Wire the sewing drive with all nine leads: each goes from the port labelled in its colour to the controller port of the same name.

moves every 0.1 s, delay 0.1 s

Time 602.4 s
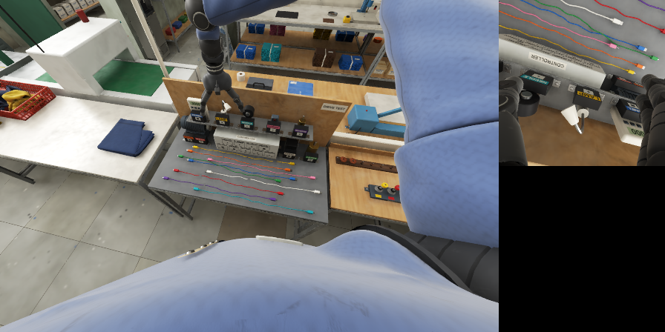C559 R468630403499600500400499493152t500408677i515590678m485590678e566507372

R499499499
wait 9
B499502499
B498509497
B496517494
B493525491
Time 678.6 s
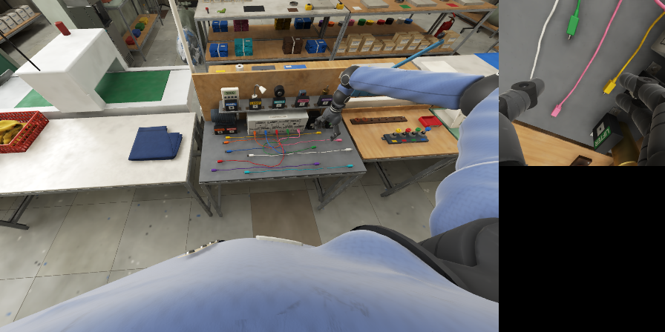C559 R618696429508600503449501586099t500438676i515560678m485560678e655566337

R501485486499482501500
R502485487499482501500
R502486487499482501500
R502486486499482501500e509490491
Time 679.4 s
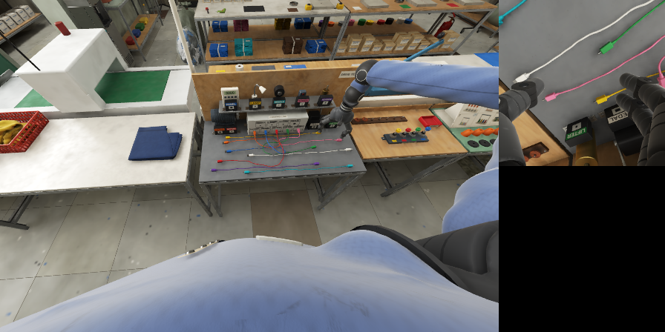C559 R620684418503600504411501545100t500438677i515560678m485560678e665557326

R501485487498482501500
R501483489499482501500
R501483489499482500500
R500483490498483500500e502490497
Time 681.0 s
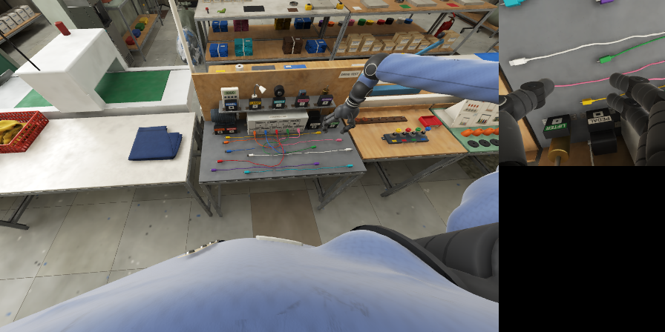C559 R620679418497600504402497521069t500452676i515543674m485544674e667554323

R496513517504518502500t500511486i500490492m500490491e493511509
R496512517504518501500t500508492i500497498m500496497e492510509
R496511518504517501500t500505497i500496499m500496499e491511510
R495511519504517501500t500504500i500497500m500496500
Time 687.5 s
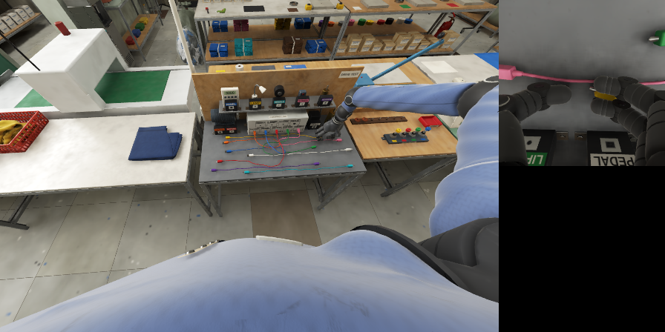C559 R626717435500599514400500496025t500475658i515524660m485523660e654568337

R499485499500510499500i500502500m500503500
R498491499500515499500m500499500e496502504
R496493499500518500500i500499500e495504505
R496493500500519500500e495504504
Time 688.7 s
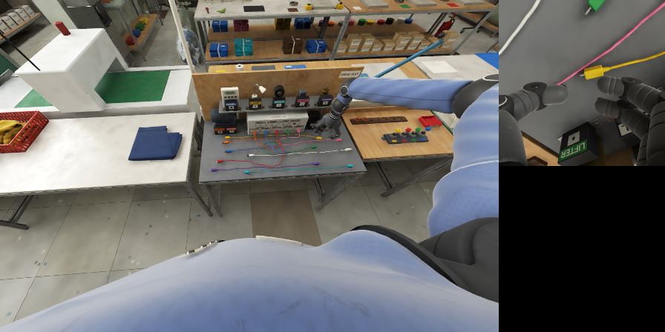C559 R622709435509599509423501563033t500472658i515527660m485528660e651569339

R494497499500519499500e489505509
R493497499499518500500
R493497500499518500500
R493499499500519500500
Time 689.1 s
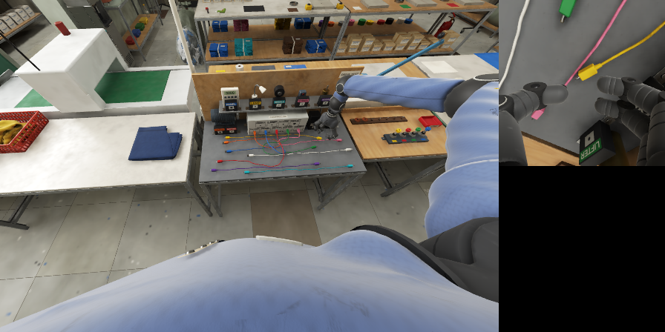C559 R620708435511599506444501583033t500472658i515527660m485528660e648571341

R494499499500519500500
R495501498500518500500
R495502499500518500500
R496502499499518500500
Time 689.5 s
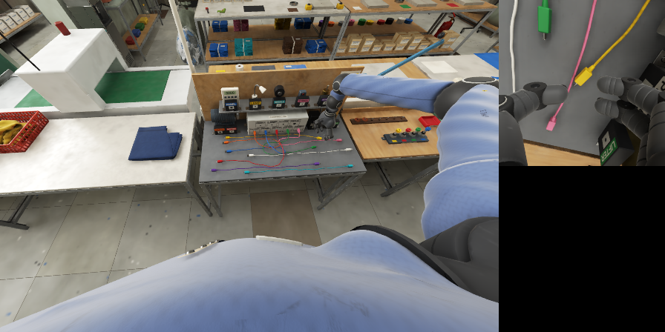C559 R618709435512599502470502595033t500472658i515527660m485528660e645574343

R496501500499516500500
R497501498500512500500e491505507
R499500498500507500500
hold
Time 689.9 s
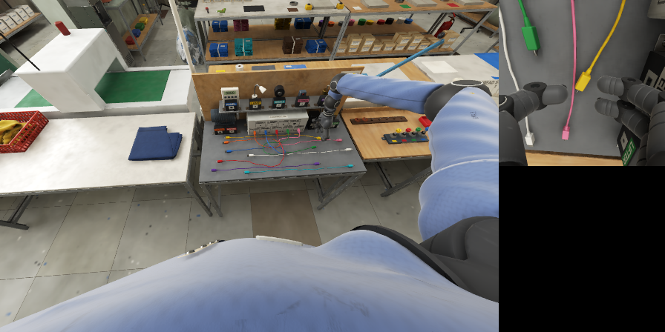C559 R617710435512599498494503600033t500472658i515527660m485528660e642577345

hold
R498502500501504499500t500503501i500496500m500495500
R496507501501508499500t500504501i500495500
R495509502500510500500t500504500i500495500m500494500
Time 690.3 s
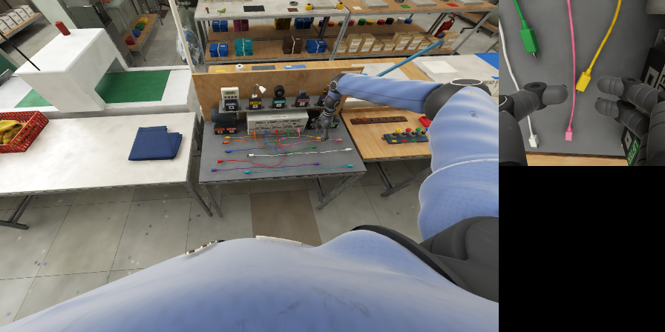C559 R617711435512599498499502600032t500472658i515526660m485527661e642577346

R495509502500511500500t500503500i500495500m500494500
R497508501500508500500t500503500i500495500
R499508499t500503500
R499507499t500504500
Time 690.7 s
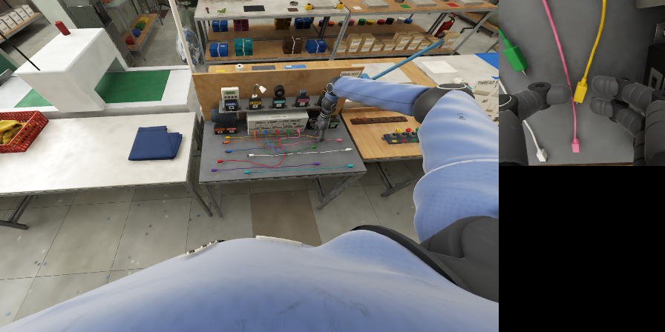C559 R615716436512599496513503599020t500477659i515520660m485520661e638581347

R499505499t500502498i500497499m500497499
R499502499t500502500i500499500m500499500
Ri500501500
Ri500501500m500501500
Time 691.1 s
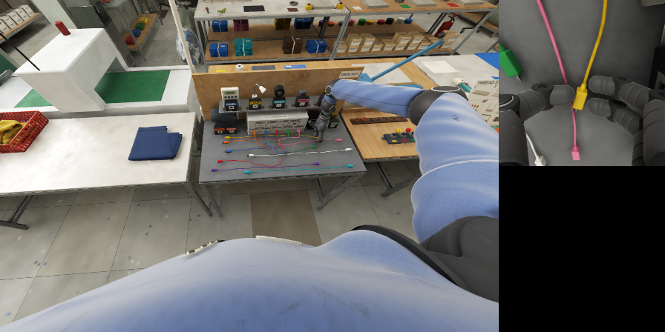C559 R615719436512599496513503599014t500480658i515517660m485517660e637583348

Rt500505500i500495500m500495500
Ri500495500
Rt500505500i500495500m500495500
Rt500499500i500495500m500500499
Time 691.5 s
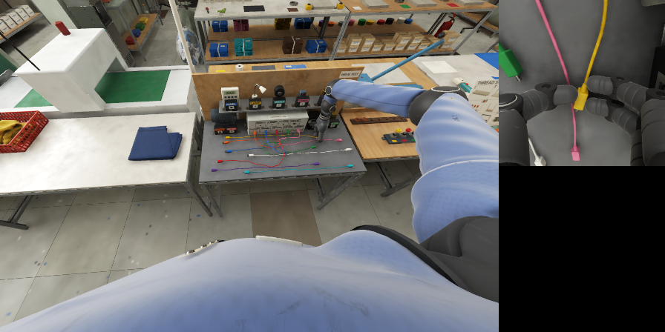C559 R615719436512599496513503599008t500484659i515514660m485515661e637583348

Rt500499499i500494499m500500499
Ri500494499
Ri500494499
Rt500506497i500496497m500496498
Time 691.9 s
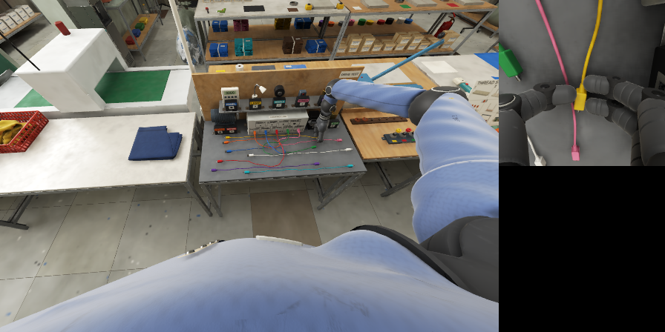C559 R615719436512599496513503599008t500482659i515510661m485515660e637583348

Rt500512494i500492495m500491496
Rt500516491i500489493m500487494
Ri500489493
Rt500515491
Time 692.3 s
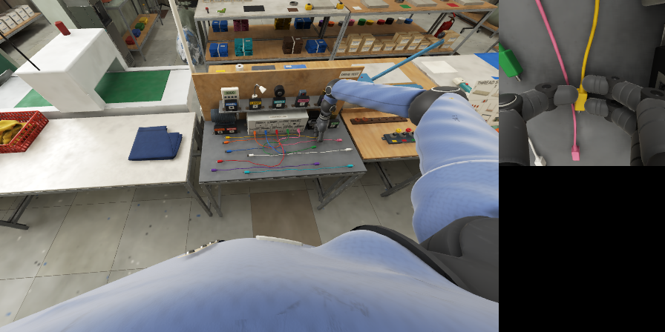C559 R615719436512599496513503599005t500484658i515509660m485514660e637583348

Ri500488493
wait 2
R498488498500499500500
R497477496500496500500
R495471493501491500500
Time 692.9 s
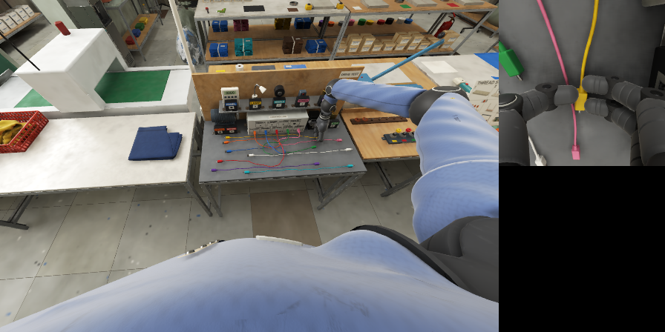C559 R615717436512599496513503599005t500484659i515509660m485514660e637582347

R492470490500486500500e512482495
R488471488500483500500e510482497
R482472489500482500500
R479475489499482500500
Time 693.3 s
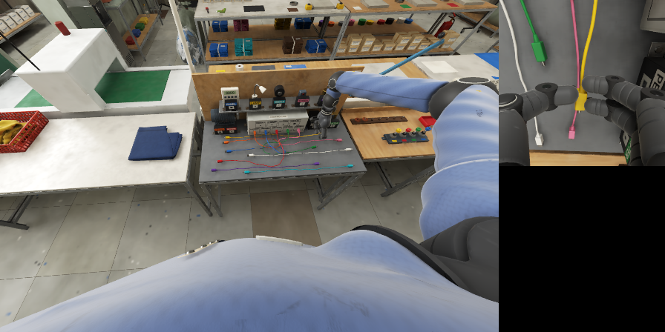C559 R612705433512599499493501600005t500484659i515509660m485514660e644574344

R476478488499482500500
R474481489500482500500
R473484489500483501500
R470486489499483501500
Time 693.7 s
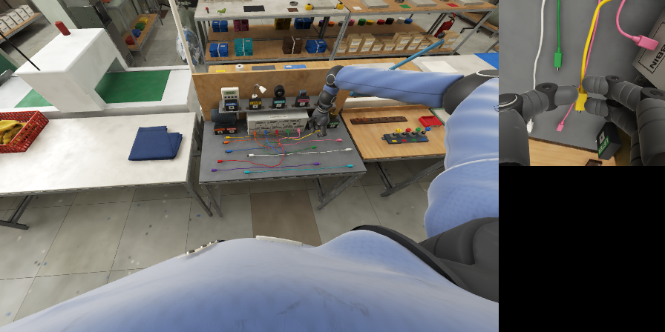C559 R602696428512599503465501594005t500484659i515509660m485514660e648569343

R469487490499482500500e494494506
R468490492500482500500e492494508
R467492493500482500500e491497508
R468493493499482500500e491498508
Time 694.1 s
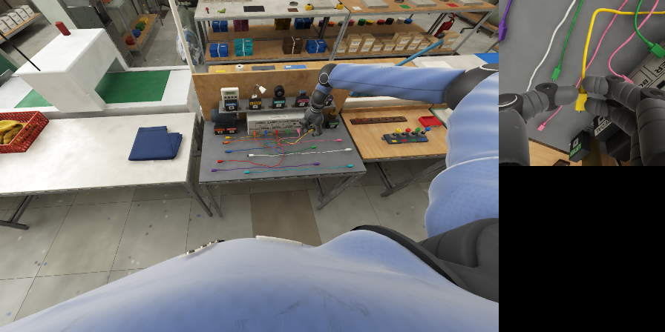C559 R588691424510599506441501581005t500484659i515509660m485514660e646565344

R468494494499483501500e490497509
R467496495500483501500
R467497496500482501500
R466498497500482501500
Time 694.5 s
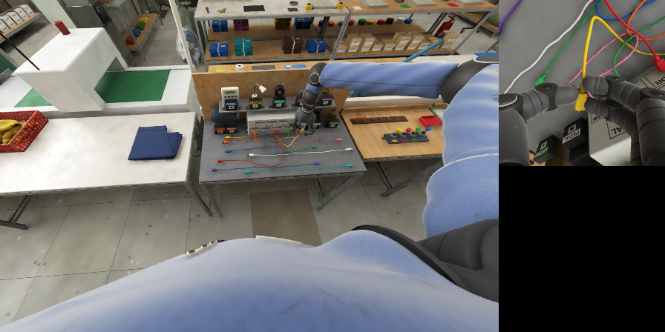C559 R574688422508599508422501562005t500484659i515509660m485514660e642563348

R466500498500483500500
R467501500500482500500
R467503502500482501500
R469504504500483501500e480501513
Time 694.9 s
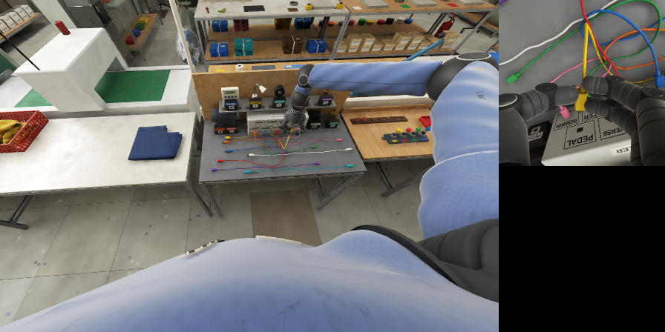C559 R559689422505599510407501538005t500484659i515509660m485514660e635564353

R468505506500482500500
R470506509500482500500
R471509512500483500500
R475510517500484500500
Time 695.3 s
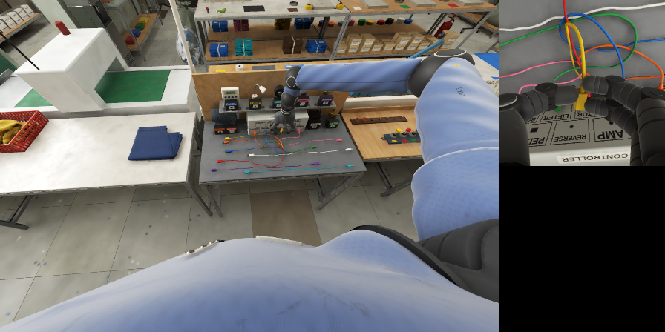C559 R546692425502599510401501511005t500484659i515509660m485514660e626565359

R479511520500485500500
R486510521500491501500
R492507519501497501500
R497503511501499500500
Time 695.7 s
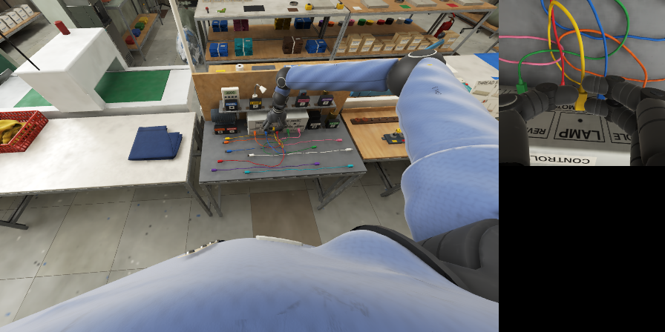C559 R537698434500600509400500491005t500484659i515509660m485514660e615568364

hold
hold
R499497500501500500500
R498497502
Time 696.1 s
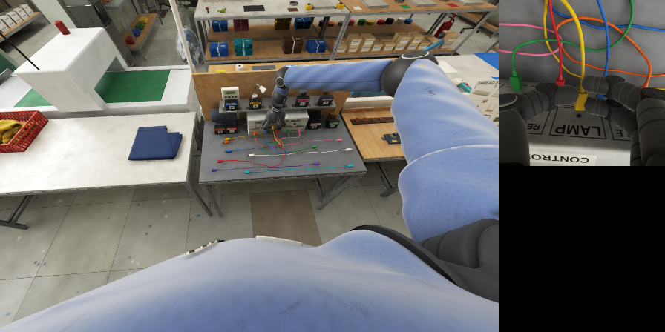C559 R537699437499600510401500490005t500484659i515509660m485514660e613569365

R499497503501500500500
R499498503
R499498504
R499498504
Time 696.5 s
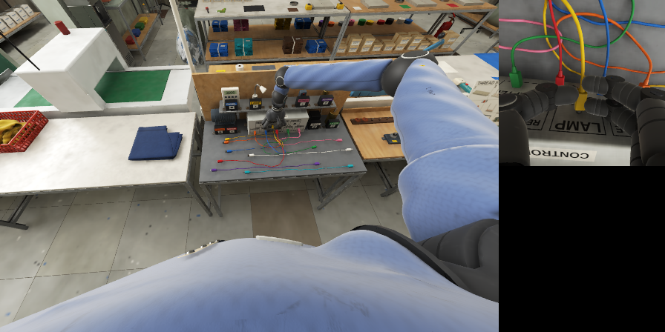C559 R536699438499599510401500489005t500484659i515509660m485514660e613568365

hold
hold
R499498505t500518489i500486492m500485492e495499502
R498498507t500521486i500483490m500482490e493499503
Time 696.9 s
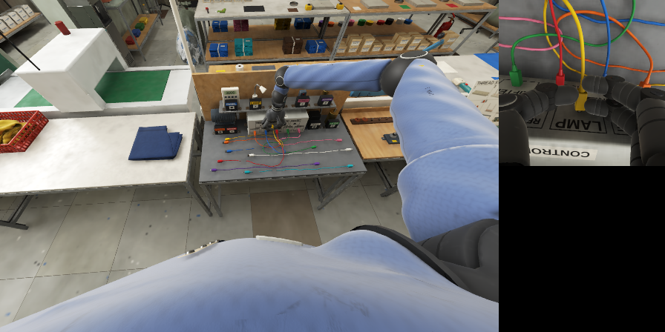C559 R536699439499599511401500489005t500484658i515509660m485514660e612569366

R498497508t500522485i500483489m500481489e493500503
R498497509i500482489
hold
R498498506
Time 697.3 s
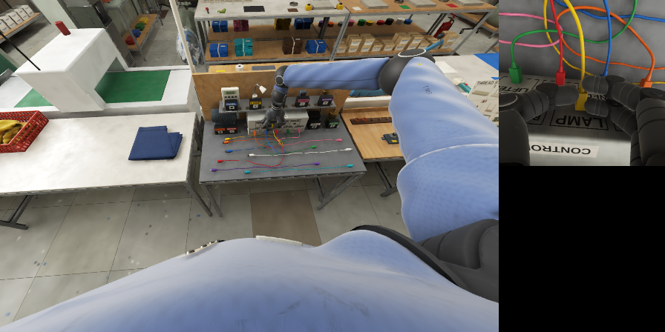C559 R536699441499599510401500489004t500485659i515509660m485514660e611568367

hold
hold
R499498502
R499497499501500500500
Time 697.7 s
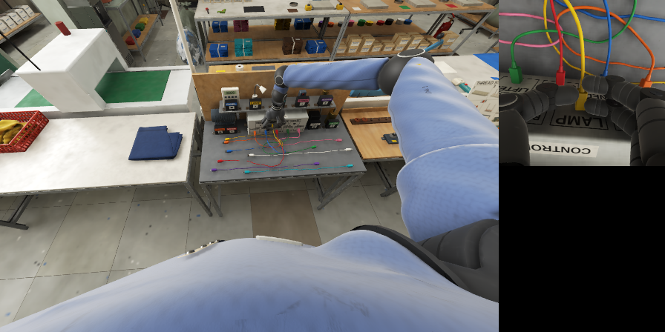C559 R536699441499599510401500489004t500485659i515509660m485514660e611568367

Rt500515490i500490493m500487493
R499497499t500502497i500503498m500499498
Rt500492501i500512500m500507500
Rt500490501i500514500m500508500
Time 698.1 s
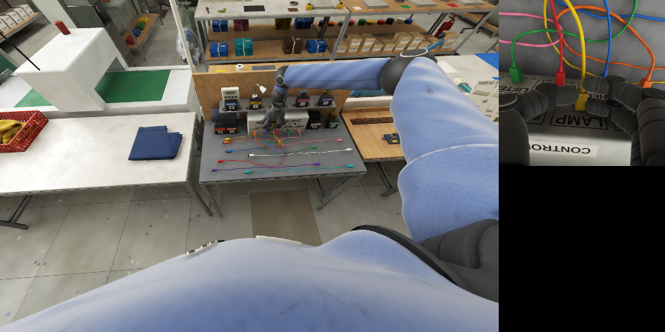C559 R536699440499599511401500489006t500484658i515511659m485515660e612568366

Rt500490501m500508500
Rt500496500i500505501m500504501
Rt500500499m500501500
hold
Rt500501500i500499500
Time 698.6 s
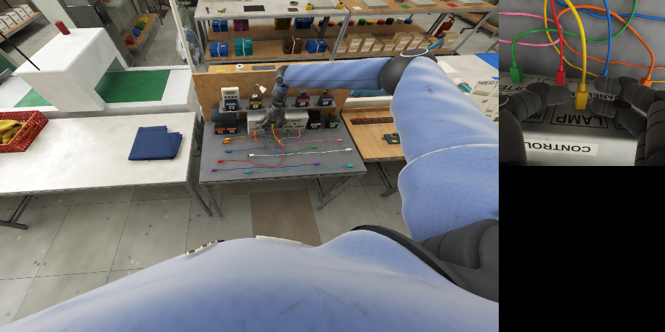C559 R536698440499599511401500489025t500476658i515523660m485523660e612568366

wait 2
R499489495500499500500t500496500i500504500m500504500
R499480490500497500500
R497480486500492500500i500504500
R495486484500486500500
